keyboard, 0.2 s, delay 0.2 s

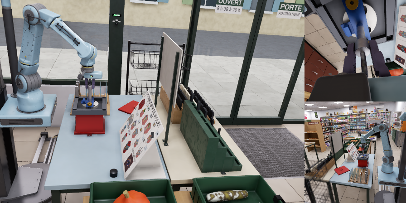R -305 567 1364, 0 100 0, 100 0 5, 24. Base. Camera 1625, 4 42 91, 100 -9 0

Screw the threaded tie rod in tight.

> d2 f1 w4 e22 x24
